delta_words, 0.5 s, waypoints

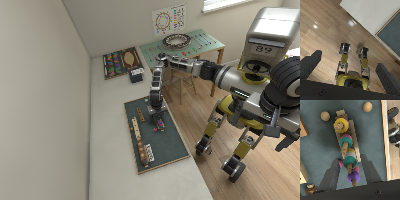R -61 801 592, 0 100 0, 96 0 26, 42. L 248 425 228, 0 100 0, -67 0 74, 110. Base. Camera 891, -11 72 69, 99 15 0

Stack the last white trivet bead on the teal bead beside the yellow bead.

R left 3 up 34 away 8 B500500500
